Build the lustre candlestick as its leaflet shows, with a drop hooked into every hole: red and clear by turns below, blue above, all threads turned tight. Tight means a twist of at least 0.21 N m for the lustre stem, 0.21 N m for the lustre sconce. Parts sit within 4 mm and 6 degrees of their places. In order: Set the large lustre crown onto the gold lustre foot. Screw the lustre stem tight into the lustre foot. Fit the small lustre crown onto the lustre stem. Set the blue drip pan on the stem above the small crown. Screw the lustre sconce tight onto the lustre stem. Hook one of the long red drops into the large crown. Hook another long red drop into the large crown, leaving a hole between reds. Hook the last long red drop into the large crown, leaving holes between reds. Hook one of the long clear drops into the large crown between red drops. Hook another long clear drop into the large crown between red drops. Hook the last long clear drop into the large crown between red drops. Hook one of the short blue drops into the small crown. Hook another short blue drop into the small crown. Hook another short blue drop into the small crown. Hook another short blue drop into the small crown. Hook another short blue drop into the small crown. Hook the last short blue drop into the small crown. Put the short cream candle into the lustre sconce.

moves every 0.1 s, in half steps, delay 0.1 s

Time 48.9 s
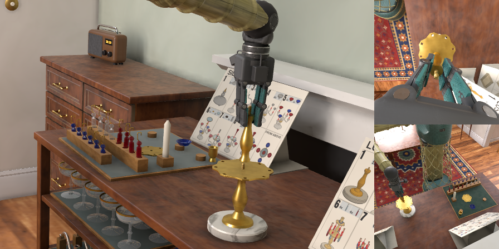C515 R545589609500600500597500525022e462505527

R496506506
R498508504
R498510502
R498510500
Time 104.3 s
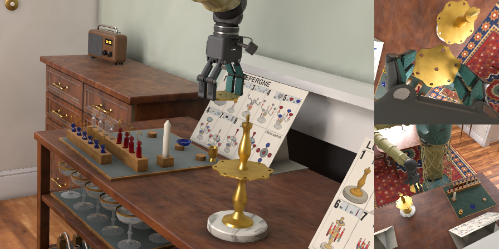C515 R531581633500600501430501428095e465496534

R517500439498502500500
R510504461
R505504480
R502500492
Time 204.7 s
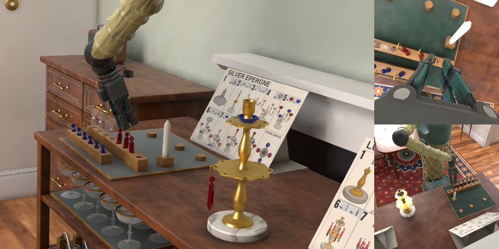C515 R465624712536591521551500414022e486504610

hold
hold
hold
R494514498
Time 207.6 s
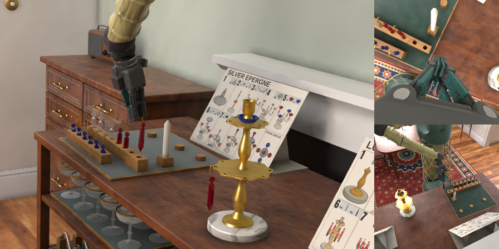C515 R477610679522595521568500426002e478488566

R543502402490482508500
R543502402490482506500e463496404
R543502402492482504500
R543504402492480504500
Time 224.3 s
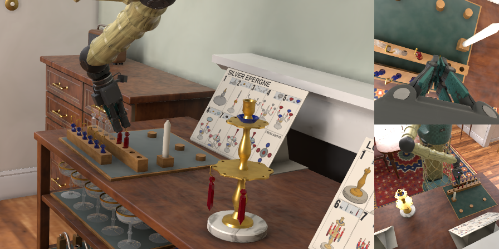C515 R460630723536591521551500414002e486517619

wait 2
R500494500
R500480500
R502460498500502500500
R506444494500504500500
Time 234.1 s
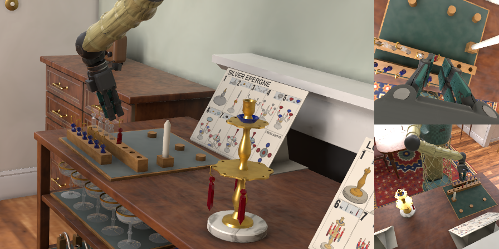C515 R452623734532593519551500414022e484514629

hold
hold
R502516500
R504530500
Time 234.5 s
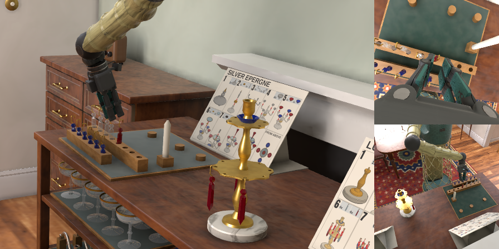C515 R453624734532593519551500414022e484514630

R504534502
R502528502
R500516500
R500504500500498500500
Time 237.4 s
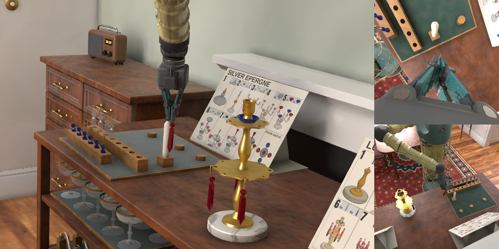C515 R504610688502598518599500490002e482501572

R581502430492456500500
R583502430494456498500
R583504430496456498500
R583506430496456498500
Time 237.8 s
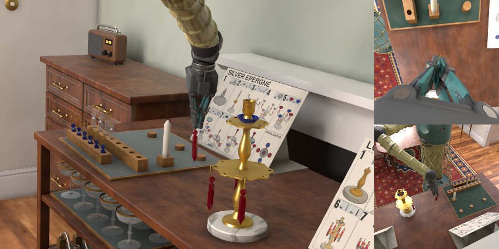C515 R522610672496599514597501523002e480504564

R581506432496454498500
R583504432498454498500
R585502432500454498500
R583504432500454498500
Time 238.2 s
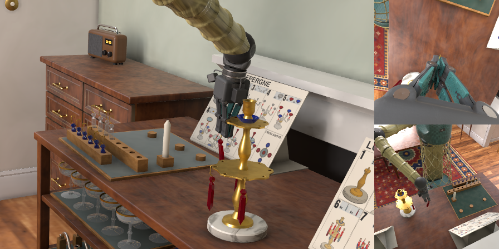C515 R541611656492599511584501555002e480509561

R583506432500454498500
R585504434500454498500
R585504434498454498500
R583504434498454498500
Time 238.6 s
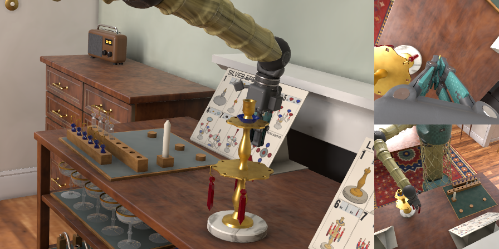C515 R559611641489599508560500580002e481513562

R581506432500452500500
R577506430502454504500
R567508429502456510500
R551510430503458516500
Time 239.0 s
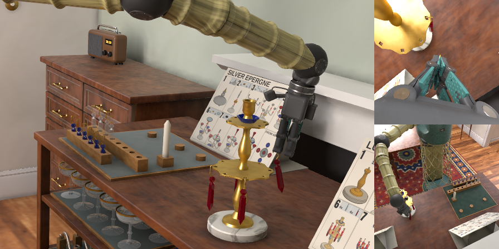C515 R576612625482598505529500596002e483521571

R527514435503462520500
R505514444503468522500
R484514459501476520500
R471514473499484514500
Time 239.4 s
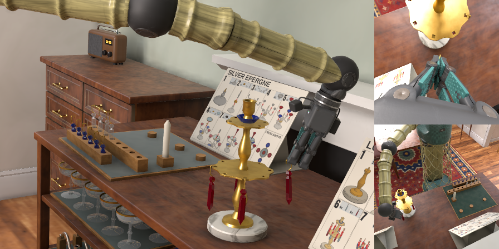C515 R578615612466594503505499600002e485530582

R471512485498490508500
R478506493
R488502499498500502500
hold
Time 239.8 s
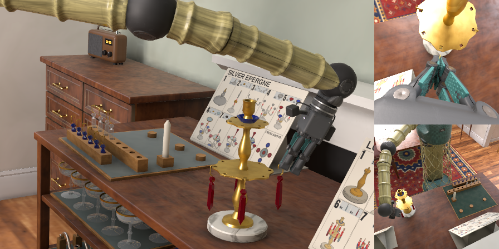C515 R574617610463593500501500600002e484530578

hold
hold
hold
R490500500
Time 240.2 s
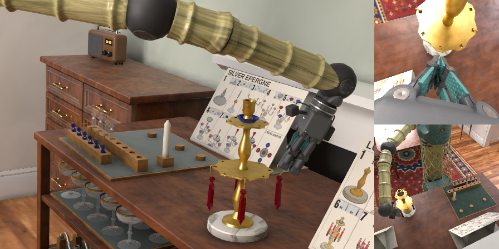C515 R574617610463593500501500600002e484530578

R482502501
R478504499
R478506497
R486508499
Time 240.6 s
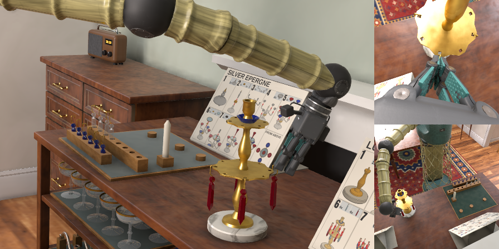C515 R569618610463593500501501600002e483528572

R494508500
R498506502
hold
hold
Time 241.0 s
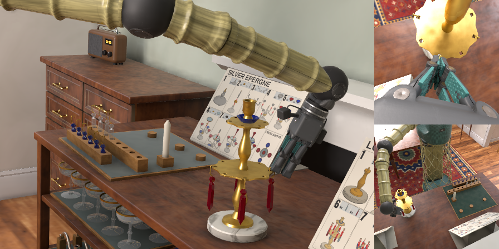C515 R569619610463593500501500600002e483528572

hold
hold
R500502500500500500516
hold
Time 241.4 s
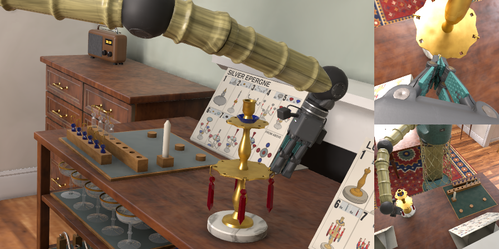C515 R569619610463593500501500600003e483528572

R498500502
hold
hold
hold
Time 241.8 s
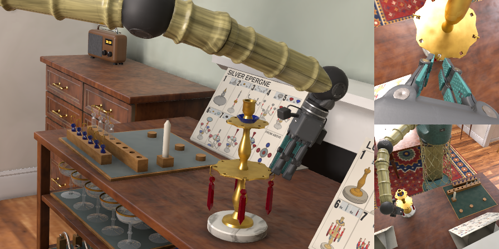C515 R569619610463593500501500600022e483528572

hold
hold
R506496502
R516490503
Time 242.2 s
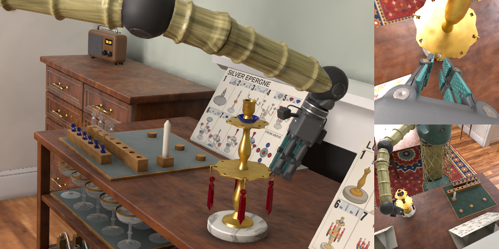C515 R570619610463593500501500600022e483528572

R529480511500502496500
R537474520500506490500
R532472535499514480500
R522474547499520472500
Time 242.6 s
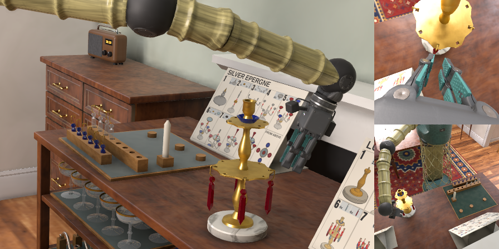C515 R577614614470595502507500600022e484526576

R501478558497526470500
R479484567495532470500
R457490574495538474500
R440494577497540482500
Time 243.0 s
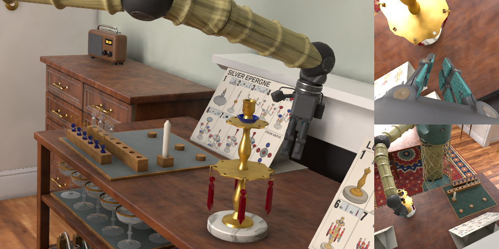C515 R573610628491600502530501595022e482516566

R427498573498542490500
R421500572500542496500
R419500572500542500500
R415500570500544502500
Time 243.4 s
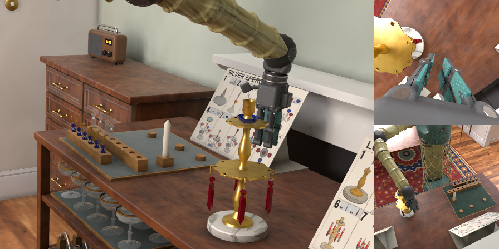C515 R557610644497600502558500581022e480510562

R415500572502544502500
R415502570502542502500e500486502
R415500570502542502500e500486506
R417500570502544502500e503484514
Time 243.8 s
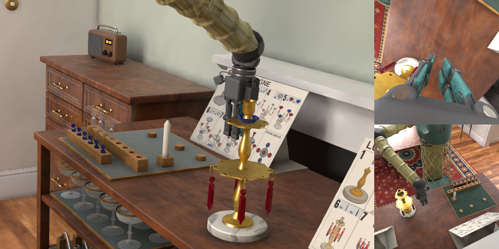C515 R539609659498600504581499558022e480507563

R417502570502544502500
R417502572502542502500
R417500572502542504500
R417502570504542504500
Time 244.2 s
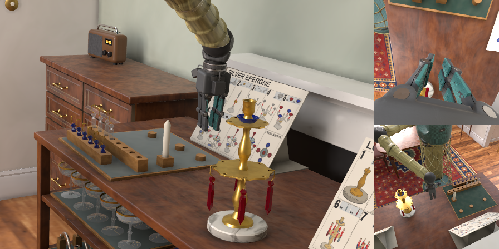C515 R521609675498600506596500528022e482503569

R417504572506540502500
R419504572508540502500
R419502572510540502500
R419502572510542500500e506492536
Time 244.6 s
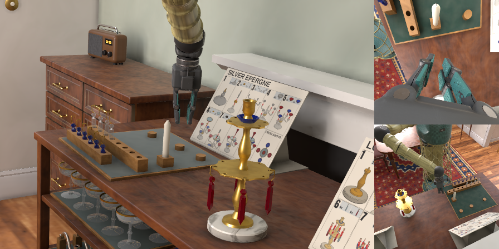C515 R503610690500599512600500498022e483500578

R419502574512540499500
R421504574512540499500
R421504574512540497500
R419504574514540495500
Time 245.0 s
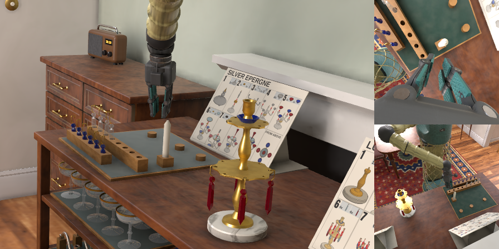C515 R486610707507598519595500468022e485499590

R419504574514540495500e503498566
R419504574512540495500e503506574
R421506572510540494500e500510586
R421506574510540494500
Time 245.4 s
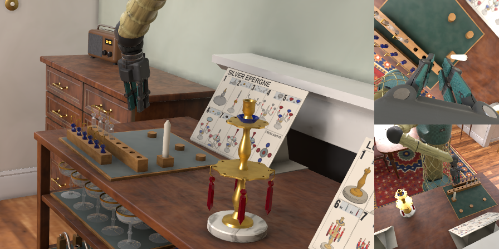C515 R469611723518595524581500441022e485500607

R421508572510540492500
R423512570510538492500
R433522563510534492500
R442532553508530492500
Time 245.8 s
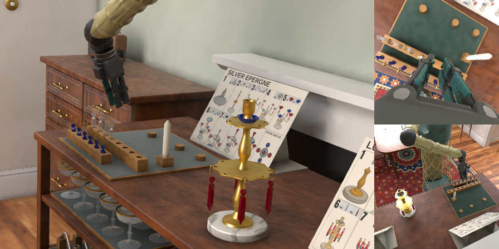C515 R453614738530592524561500421022e483506629

R458540538504522494500
R471544525502514496500
R487534513
R494524502
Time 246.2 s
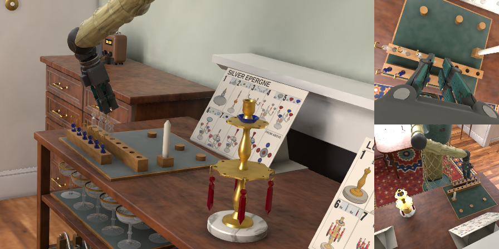C515 R446622744536591521551500414022e480513642

R498512500502500500500
hold
hold
R494516500
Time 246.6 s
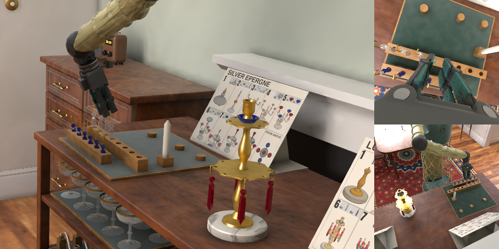C515 R446623744536591522551500414022e480515642

R488532501
R488536501
R494528500
R498516498
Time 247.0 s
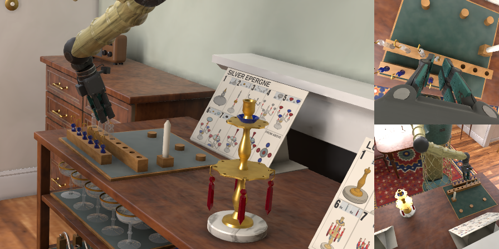C515 R444629744536591522551500414022e480519644

hold
hold
R500504500500500500478
hold
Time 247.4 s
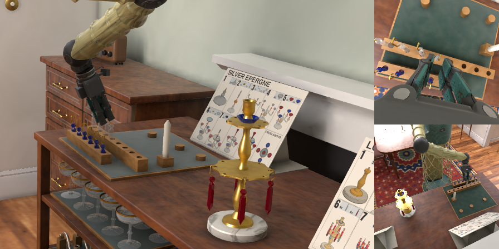C515 R444630744536591522551500414019e480519644

hold
hold
hold
hold
R500492502
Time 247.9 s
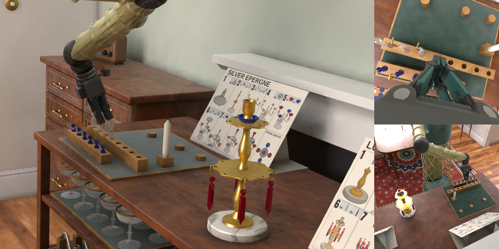C515 R444630744536591522551500414002e480520644

R500478500
R500458496e505470486
R504444492
R509436480
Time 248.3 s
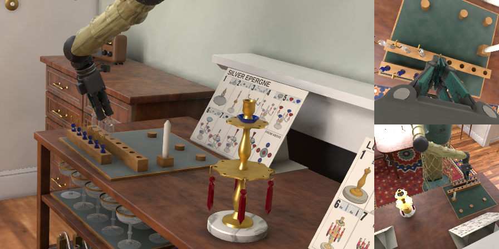C515 R444623743536591522551500414002e481514641

R516438465
R525454445498498500500
R533472426498496500500
R538490412500496500500
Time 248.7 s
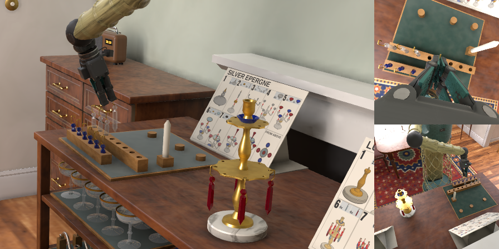C515 R448611734536591522552500415002e484505627

R544500406500496500500
R544506406500496500500
R544506406500496500500e505490384
R544504404498496500500e498490382
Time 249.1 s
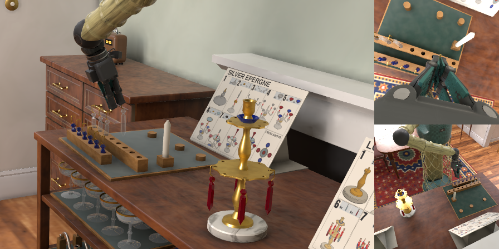C515 R458611713535590524555501417002e486503602

R542504404498496500500
R542504404
R544504406500496500500
R542506406
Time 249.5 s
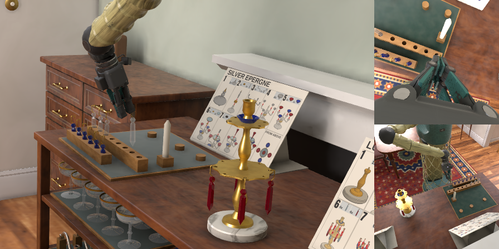C515 R467611692535591525557500418002e483502576

R542506404500496500500
R544504406
R544504406498496500500
R542504406498496500500e451502384
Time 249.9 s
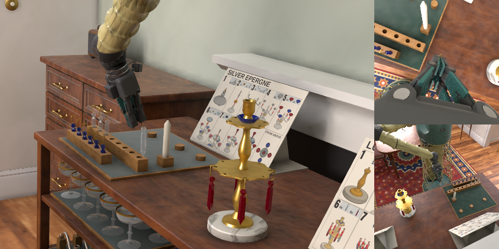C515 R477612671534591526560501420002e475501551

R542504406498496500500e442510381
R542504404500496498500e439510389
R544504404500496498500e433510393
R544504406e429516397
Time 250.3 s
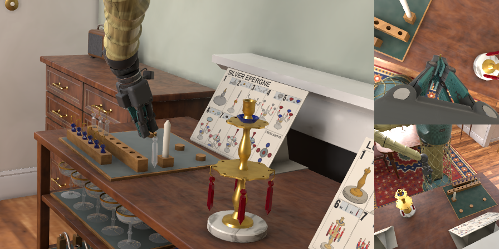C515 R486612650533590527563500422002e462504526

R542506406498498500500
R542504406498496500500
R544504406500496500500
R544504406500496500500
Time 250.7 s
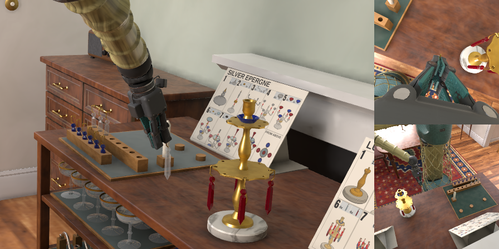C515 R495613629532591528565500424002e445511506

R544504406
R544504406498496498500
R542506408
R544506410500496500500
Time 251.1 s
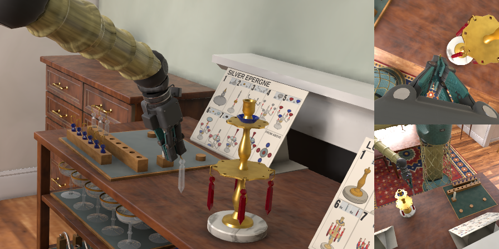C515 R505614607531591529567500426002e428523493

R548506414500496500500
R553508429
R556508451498498498500
R551510480
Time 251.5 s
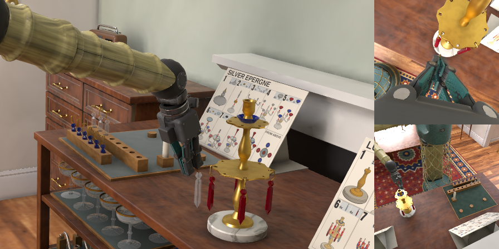C515 R516615590530591530569501428002e421528489

R542510500
R529508513
R515504515
hold
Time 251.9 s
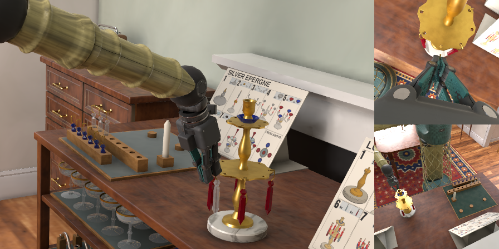C515 R524617589530591529570500428002e428522493

hold
hold
hold
hold
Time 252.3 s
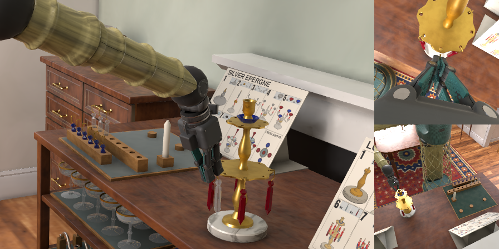C515 R524617590531591529570500428002e429522493

R500502502
hold
hold
hold
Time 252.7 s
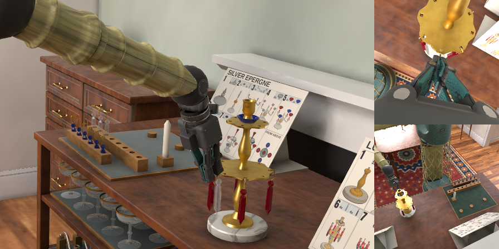C515 R524617590530591529570500428002e429522493

hold
hold
R502504498
R500502498
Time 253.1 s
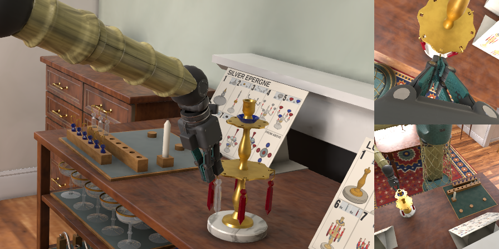C515 R525617590530591529570500428002e429522493

hold
hold
R498500504500498500500
hold
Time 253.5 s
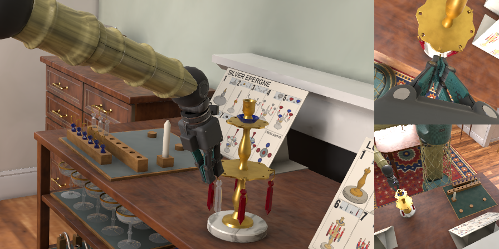C515 R525617589530591529570500428002e429522493

R498500502500500500500
R498500502
hold
hold
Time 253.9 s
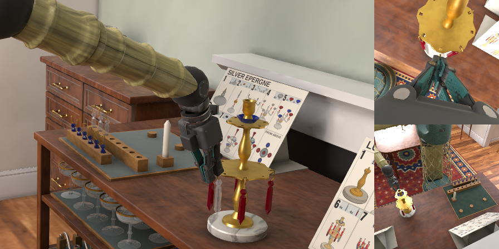C515 R525617590530591530570500429002e429522493

hold
hold
hold
R498500502
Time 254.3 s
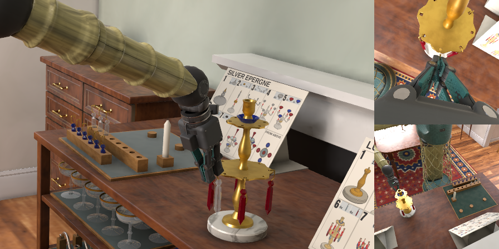C515 R525617590530591530570500429002e429522493

hold
hold
hold
hold
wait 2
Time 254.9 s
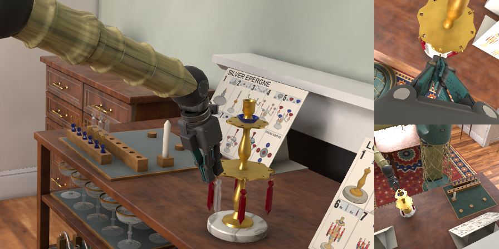C515 R524617590530591530570500429002e429522493

hold
R504502508
R511504512
R513506513
